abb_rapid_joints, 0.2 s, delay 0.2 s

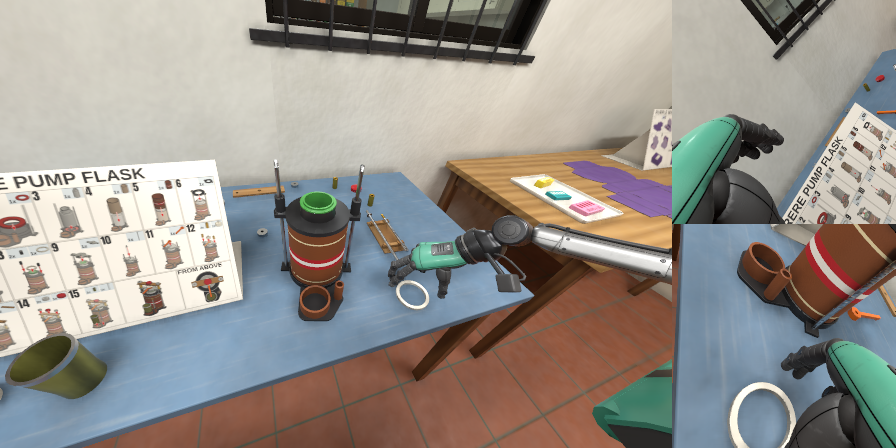R joints 77 99 -83 120 112 -43 -48, 409 -333 38, -1 0 -100, 59 81 0, 96, tips 15 -8 124, 24 102 125, 6 102 126, -10 41 66, -22 39 59. L joints 78 74 0 99 105 -97 -6, 431 371 471, 30 -21 -93, -76 54 -36, 96, tips 15 12 123, 21 -106 124, 4 -106 125, -13 -107 122, -28 -104 102. Torso joints 159. Base. Head -19 27. Camera 191 -29 468, 71 -29 -64, -31 -95 8
T_ROB_R: MoveAbsJ [77.3,99.5,-82.5,119.9,112.4,-43.2,-48.3], vmax, fine, tool0;
T_ROB_R: g_MoveTo 95.7;
T_ROB_R: Set_thumb [14.9,-8.4,123.9];
T_ROB_R: Set_index [23.8,102.4,125.2];
T_ROB_R: Set_middle [6.4,102.3,125.6];
T_ROB_R: Set_ring [-9.8,40.6,65.7];
T_ROB_R: Set_little [-21.8,39.5,59.3];
T_ROB_L: MoveAbsJ [77.6,74.3,-0.4,99.1,105.3,-97.0,-6.3], vmax, fine, tool0;
T_ROB_L: g_MoveTo 96.0;
T_ROB_L: Set_thumb [15.1,12.0,123.1];
T_ROB_L: Set_index [21.1,-105.7,124.2];
T_ROB_L: Set_middle [4.0,-106.2,125.3];
T_ROB_L: Set_ring [-12.5,-106.9,121.5];
T_ROB_L: Set_little [-28.1,-104.4,102.2];
Set_torso [159.1];
Set_base [0.0,0.0,0.0];
Set_head [-18.7,27.2];

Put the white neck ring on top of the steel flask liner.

T_ROB_R: MoveAbsJ [75.0,97.6,-84.6,118.3,111.7,-39.5,-50.0], vmax, fine, tool0;
T_ROB_R: g_MoveTo 95.6;
T_ROB_R: Set_thumb [15.6,-8.4,124.7];
T_ROB_R: Set_index [23.7,102.1,125.0];
T_ROB_R: Set_middle [6.3,102.4,125.6];
T_ROB_R: Set_ring [-9.9,41.0,65.0];
T_ROB_R: Set_little [-21.3,39.5,58.7];
T_ROB_L: MoveAbsJ [77.8,74.2,-0.6,99.1,105.3,-97.0,-6.3], vmax, fine, tool0;
